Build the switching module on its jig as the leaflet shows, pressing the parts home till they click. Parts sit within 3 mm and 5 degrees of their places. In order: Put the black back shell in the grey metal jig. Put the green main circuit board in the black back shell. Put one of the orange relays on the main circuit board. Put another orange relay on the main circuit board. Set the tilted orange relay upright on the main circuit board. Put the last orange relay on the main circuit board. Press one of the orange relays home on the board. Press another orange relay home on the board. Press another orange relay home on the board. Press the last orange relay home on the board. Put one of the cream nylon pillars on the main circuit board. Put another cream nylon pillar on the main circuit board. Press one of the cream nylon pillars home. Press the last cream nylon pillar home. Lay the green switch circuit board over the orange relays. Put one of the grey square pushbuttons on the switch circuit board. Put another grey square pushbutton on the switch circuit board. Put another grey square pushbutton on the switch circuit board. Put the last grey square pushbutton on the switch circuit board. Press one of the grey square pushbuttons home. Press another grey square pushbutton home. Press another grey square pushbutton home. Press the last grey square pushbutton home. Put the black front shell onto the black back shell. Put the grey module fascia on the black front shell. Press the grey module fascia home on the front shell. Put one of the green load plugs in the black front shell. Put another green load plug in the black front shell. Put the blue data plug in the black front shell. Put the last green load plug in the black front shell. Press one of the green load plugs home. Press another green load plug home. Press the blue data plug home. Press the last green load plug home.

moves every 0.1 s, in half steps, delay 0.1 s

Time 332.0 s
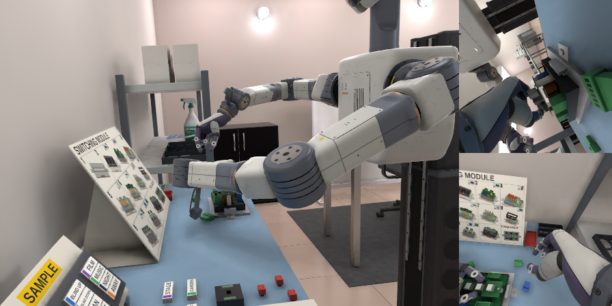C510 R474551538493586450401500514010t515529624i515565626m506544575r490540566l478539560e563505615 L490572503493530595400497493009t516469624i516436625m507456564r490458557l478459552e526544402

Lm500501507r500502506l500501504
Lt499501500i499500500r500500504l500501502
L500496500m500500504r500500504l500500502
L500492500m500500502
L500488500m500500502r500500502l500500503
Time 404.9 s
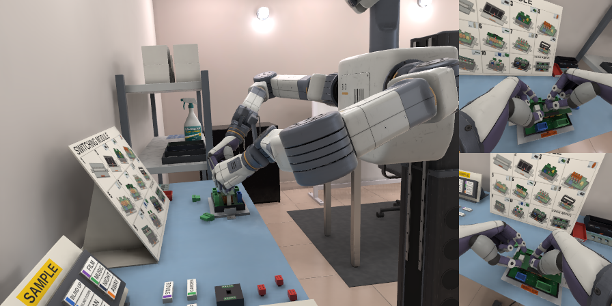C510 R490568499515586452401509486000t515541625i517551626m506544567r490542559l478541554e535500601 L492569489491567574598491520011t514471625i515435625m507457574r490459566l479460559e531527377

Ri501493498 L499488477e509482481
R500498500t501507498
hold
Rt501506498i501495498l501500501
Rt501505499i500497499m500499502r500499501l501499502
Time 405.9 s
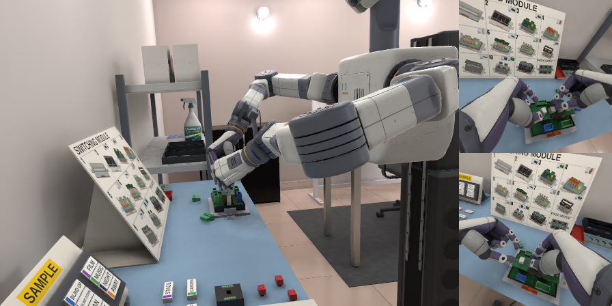C510 R490565499515587452401509486000t515540625i517552626m506543571r490541563l479539557e536499601 L492566484491567574598491520011t514471625i515435625m507456574r490459566l479460559e534524372

Rm500500497r499500498l500500498
Rr499500498
R500500494509500502500e485486487 L497500492
R501500487522500506500r500501499l501501499 L492500479
R503498481527500509500i501496499 L490500472
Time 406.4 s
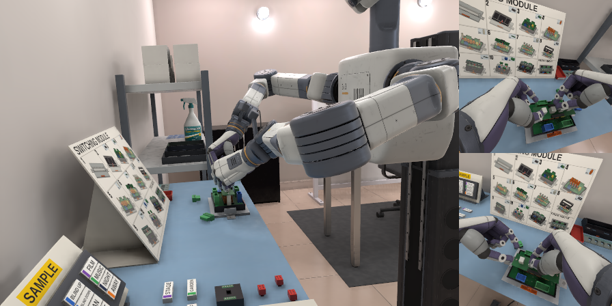C510 R490565499513590458401508486000t515541624i517552625m506543569r490541561l478540556e533496598 L492566483491567574598491520011t514471625i515435625m507456574r490459566l479460559e535523371

R505498480527500509500 L490500469
R503500481527500509500 L490500472
R503500481529500507500t500504498 L490500472
R505498480529500507500 L493500481
R505498480529500507500
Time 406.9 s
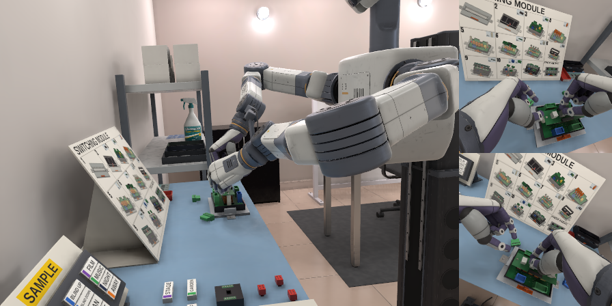C510 R491565494505598482401503488000t515541624i518552626m506543569r490541561l479540555e522490585 L489566476491567574598491520011t514471625i515435625m507456574r490459566l479460559e539522365

R503500481527500509500
R502502483527500509500e464468430
R502500489519500506500
R503500494509500502500
hold
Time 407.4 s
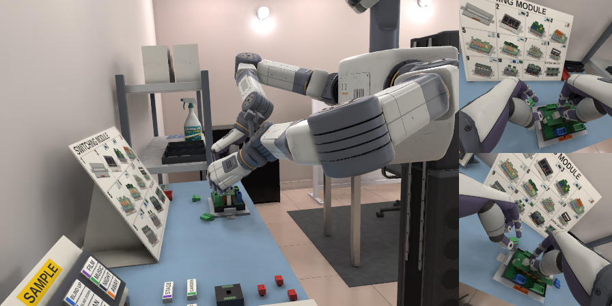C510 R492565491499600500401499488000t514541624i518552626m506543569r490541561l479540555e515484572 L489566475491567574598491520011t514471625i515435625m507456574r490459566l479460559e539522365

hold
Rt500504499
hold
R499504499
R500512500501500499500i500497499
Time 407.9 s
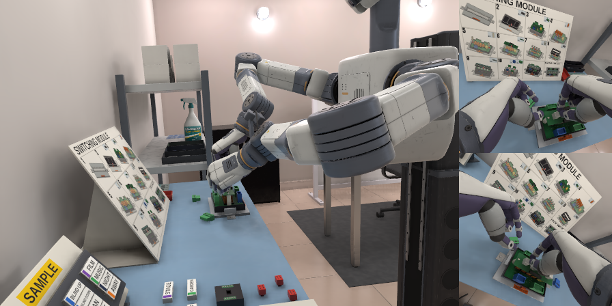C510 R492565492499600500401499488000t514541624i518552626m506543569r490541561l479540555e515484572 L489566475491567574598491520011t514471625i515435625m507456574r490459566l479460559e539522365

R500518500
R500518500
R501516501
R501516501
R503514503t501505498i501495498
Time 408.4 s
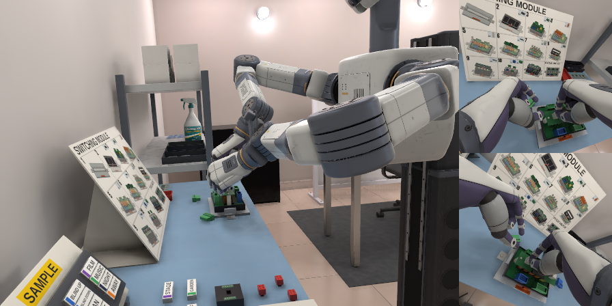C510 R492569492500600500401500488000t514541624i517552626m506543569r490541561l479540555e514486571 L489566475491567574598491520011t514471625i515435625m507456574r490459566l479460559e539522365

Rt501506498m500501499r500500499l500500499
R500514503i500494498m500501498r500500498
Ri500494498
Rt501506499l500500499
R503514503500502497500t502507499i501494498m500500499
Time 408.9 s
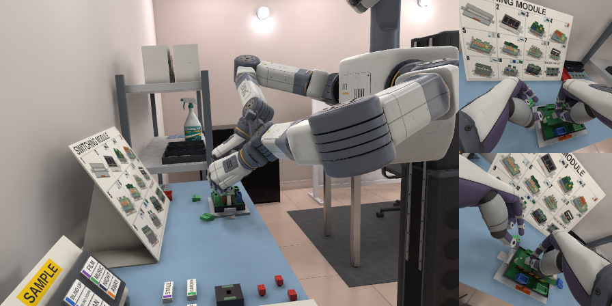C510 R492569492499600500401499488000t514541624i517551625m506544567r490541560l479540554e514486571 L489566475491567574598491520011t514471625i515435625m507456574r490459566l479460559e539522365

R503514503500506497500i501495498
R503516503501508499500i501493498
R500518503501506499500
R500520503
R502520504
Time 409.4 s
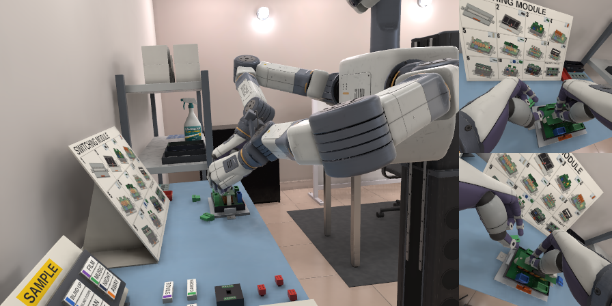C510 R492569492499600500400499492000t514542624i517551626m506544566r490541559l478541554e513487570 L490565475491567574598491520011t514471625i515435625m507456574r490459566l479460559e539522365

hold
hold
hold
R500522503i500494498m500500501r500500501l501500501 L497502500
R500524503
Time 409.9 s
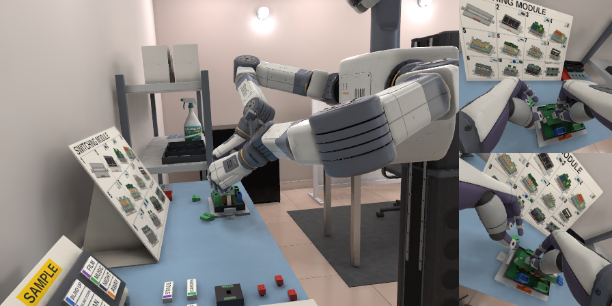C510 R492569492499600500400499492000t513541624i517551625m506544566r490541559l478541554e513487570 L490565475491567574598491520011t514471625i515435625m507456574r490459566l479460559e539522365

R503528503
R503528503
R502528504
hold
R500516503
R499500501
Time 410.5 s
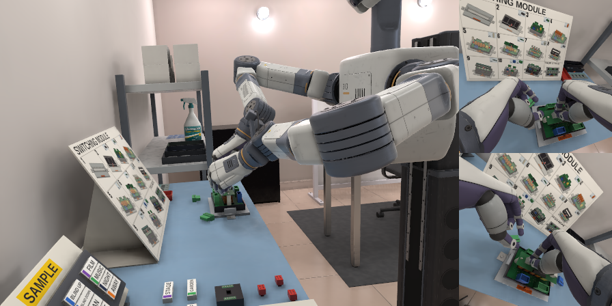C510 R492569492499600500400499492000t513542624i517551626m506544567r490541560l479541555e513487570 L490566475491567574598491520011t514471625i515435625m507456574r490459566l479460559e539522365

R499486501
R500472500i501494498
R501476499t502506498i501495498m500500501
R501488499
Rt501503500i500499500m500499502r500500502l500499501
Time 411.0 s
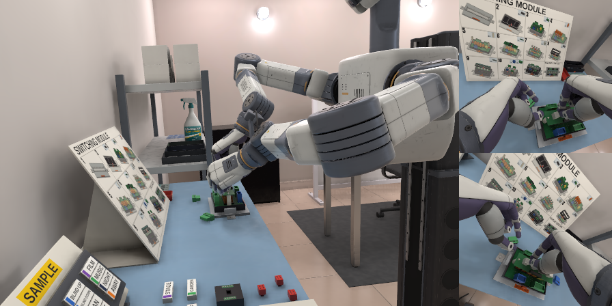C510 R492565492500600500400500492000t514540625i517550625m506544568r490541560l479541555e514485571 L489566476491567574598491520011t514471625i515435625m507456574r490459566l479460559e539522365

Rt502503499i500501500m500499504r500499503l500499503
Rm500499504r500499504l500499504
Rt501505498i500498499m500500504
Rt501503499i499500500r500500502
Ri500501500
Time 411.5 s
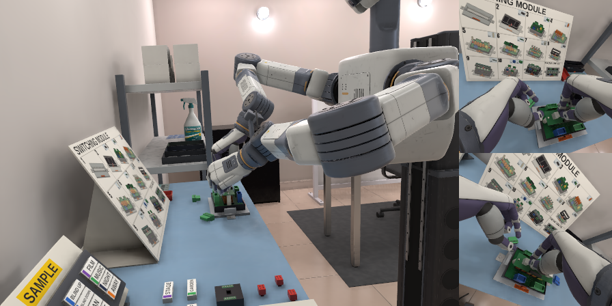C510 R492565492500600500400500492000t514539625i517550625m506543573r490540565l479539559e514484571 L489566476491567574598491520011t514471625i515435625m507456574r490459566l479460559e539522365

Rt501504499m500500501r500500501l500500501
Rt502507499i501497499m500500499l501500500
Rt501504499i500499500
Rt501503499i500501500m500501500
Rm500500501
Rt501505498i500498499
Rt501503499i500501500
hold
Rt501504499i500501500
Rt501504499
